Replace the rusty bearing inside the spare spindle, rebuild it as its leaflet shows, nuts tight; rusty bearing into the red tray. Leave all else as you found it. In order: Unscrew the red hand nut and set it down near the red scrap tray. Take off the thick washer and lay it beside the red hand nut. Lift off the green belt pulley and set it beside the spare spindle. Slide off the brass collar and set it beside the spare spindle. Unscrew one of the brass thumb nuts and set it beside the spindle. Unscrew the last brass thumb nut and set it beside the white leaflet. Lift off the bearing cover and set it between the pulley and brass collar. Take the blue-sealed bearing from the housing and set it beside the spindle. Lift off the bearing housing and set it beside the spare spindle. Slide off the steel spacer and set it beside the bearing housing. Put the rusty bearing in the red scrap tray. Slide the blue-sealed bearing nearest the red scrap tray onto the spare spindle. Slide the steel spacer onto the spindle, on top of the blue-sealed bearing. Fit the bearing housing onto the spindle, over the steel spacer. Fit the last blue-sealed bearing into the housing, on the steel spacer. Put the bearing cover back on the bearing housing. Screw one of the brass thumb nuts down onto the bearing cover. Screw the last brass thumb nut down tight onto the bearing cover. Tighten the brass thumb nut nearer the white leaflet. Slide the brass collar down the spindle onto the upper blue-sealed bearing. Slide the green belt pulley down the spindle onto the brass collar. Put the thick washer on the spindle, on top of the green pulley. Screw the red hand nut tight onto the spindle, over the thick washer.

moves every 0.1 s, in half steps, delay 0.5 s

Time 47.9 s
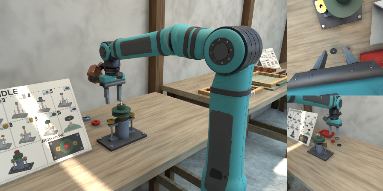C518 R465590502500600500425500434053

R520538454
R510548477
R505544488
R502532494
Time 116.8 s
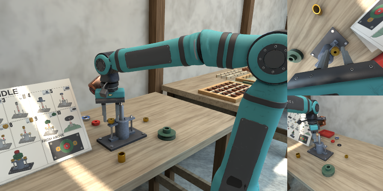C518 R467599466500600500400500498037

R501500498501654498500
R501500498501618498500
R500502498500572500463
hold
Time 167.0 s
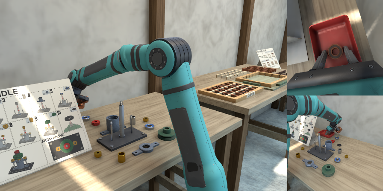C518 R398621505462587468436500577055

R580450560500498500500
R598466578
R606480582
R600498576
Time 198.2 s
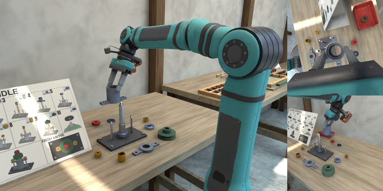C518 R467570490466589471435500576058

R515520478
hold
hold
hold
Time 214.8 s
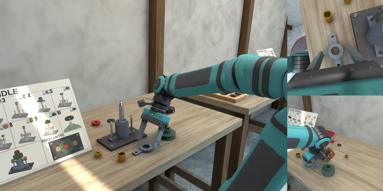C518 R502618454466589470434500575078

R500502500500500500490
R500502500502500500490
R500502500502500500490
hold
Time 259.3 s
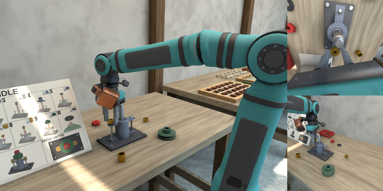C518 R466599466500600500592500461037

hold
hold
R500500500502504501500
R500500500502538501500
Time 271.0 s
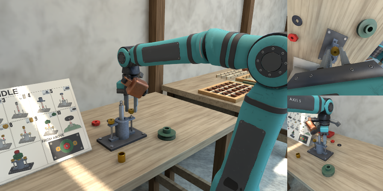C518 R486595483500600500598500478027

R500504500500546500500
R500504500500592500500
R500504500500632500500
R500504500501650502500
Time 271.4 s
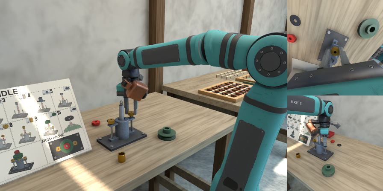C518 R486598483500600500598500478027

R500504500501658502500
R500502500500660500500
R500502500500660500500
R501502498500660500500
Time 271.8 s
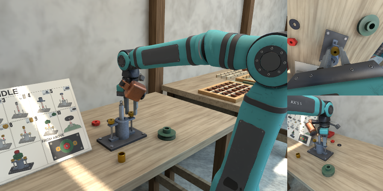C518 R486598483500600500593500463027

R500502498502660500500
R500502498502660500500
R500502500500660500500
R500500500500660500500
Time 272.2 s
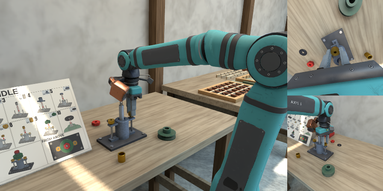C518 R486598483500600500539500408027

R502500499500660500500
R501500498501658498500
R501500498501658498500
R501500498501658498500
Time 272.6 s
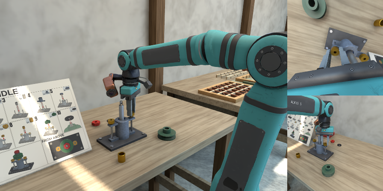C518 R486598483500600500458500409027

R500500498500660500500
R500500498500660500500
R501500497500660500500
R502500499499658498500
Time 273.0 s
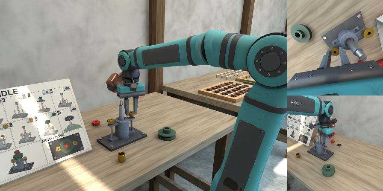C518 R486599483500600500405500470027

R501500499499658499500
R501500498498658499500
R501500498500654500500
R500500498500618500500
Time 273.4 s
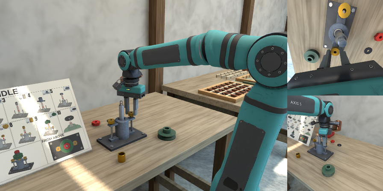C518 R486599483500600500413500550027

R500500498498572500500
hold
hold
hold
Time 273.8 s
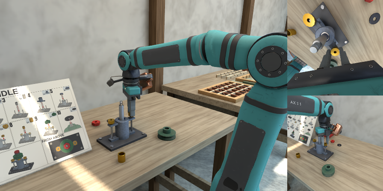C518 R486599483500600500478500598027

hold
R499500498500502500510
hold
hold
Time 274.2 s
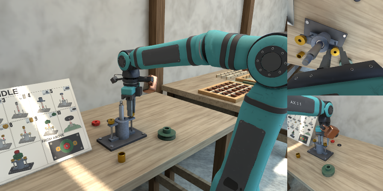C518 R486599483500600500528500596027

hold
R502500499500494500500
R502500499500458500500
R502500499500412500500
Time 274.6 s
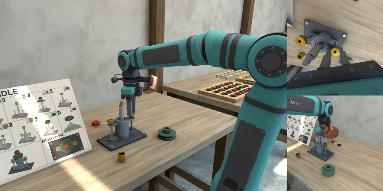C518 R486599483500600500530500595028

R502502499500374500500
R502502498500352500500
R500502498500346500500
R500500498500342500500
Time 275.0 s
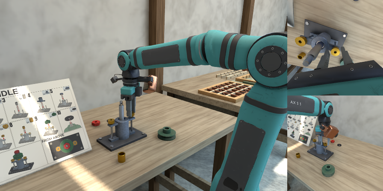C518 R486599483500600500529500596037

R501500498500342500500
R501500498500340500500
R501500499500340500500
R502500499501340502500
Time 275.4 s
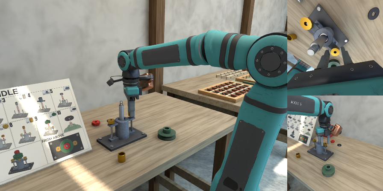C518 R486599483500600500469500595037

R502500499501342502500
R502500500500342502500
R500500500500342500500
R500500500500340500500
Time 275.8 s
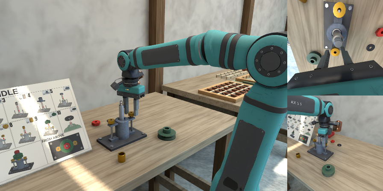C518 R486599483501600500409501541037

R500500500500340500500
R501500498500340500500
R502500499498342501500
R501500497498342501500
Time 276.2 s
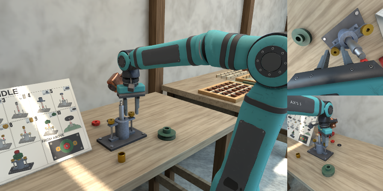C518 R486599483500600500408500461037

R500502498498342500500
R500502498500340500500
R500502500500340500500
R501500498500340500500
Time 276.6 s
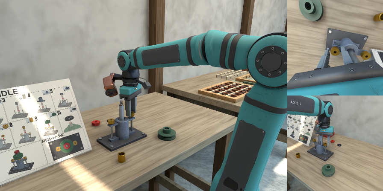C518 R486599483500600501468501405037

R501500498501342498500
R501500499501342499500
R502500499502342499500
R502500499500374500500
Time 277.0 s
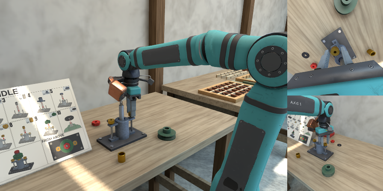C518 R486599483499600500548500412037

R502500500500418500463
hold
hold
hold
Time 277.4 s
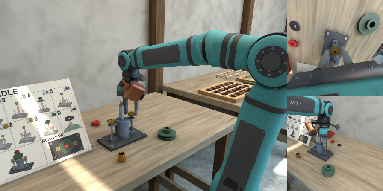C518 R486599483500600500597500476037

R500500498500502500500
R500500498500534500500
R500500498500578500500
R500500498500620500500
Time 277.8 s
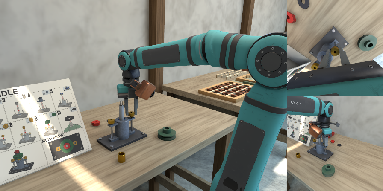C518 R486599483500600500598500521026

R500500498500644500500
R500500500500654500500
R500500500500658500500
R500500500500658500500
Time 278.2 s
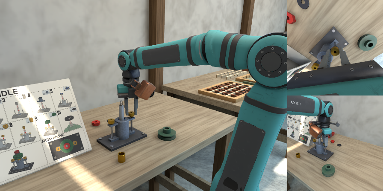C518 R486599483500600500599500515026

R502500499500660500500
R501500498500660500500
R501500498500660500500
R501500498500658500500
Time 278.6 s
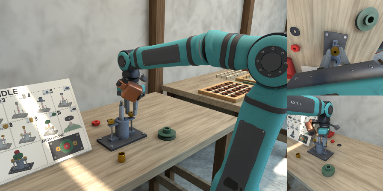C518 R486599483500600500584500446026

R500500498500658502500
R500500498500658502500
R499500498501660502500
R502500499500660500500
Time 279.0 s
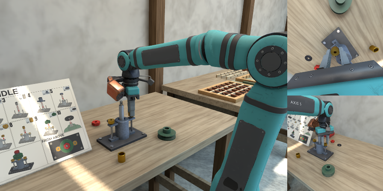C518 R486599483500600500517500401026

R501500499500660500500
R501500498500660500500
R501500498500660500500
R500500498500658500500
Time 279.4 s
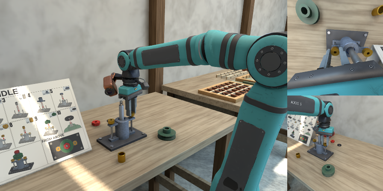C518 R486599483500600500439500421026

R500500498500658500500
R500500498500658500500
R499500498500660500500
R500502497500660500500
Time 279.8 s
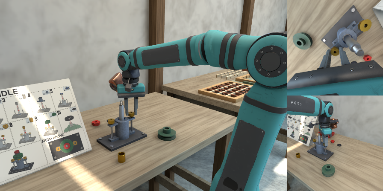C518 R486599483500600500400500492026

R501500498500660500500
R501500498500658500500
R501500498500634500500
R500500498500590498500
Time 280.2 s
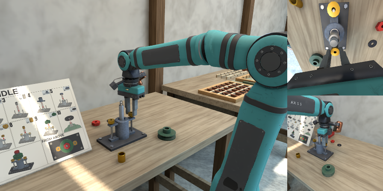C518 R486599483500600500427500568026

hold
hold
R499500498500506500500
hold
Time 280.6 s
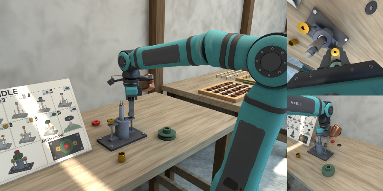C518 R486599483500600500501500600026

hold
hold
R499500498500500500511
hold
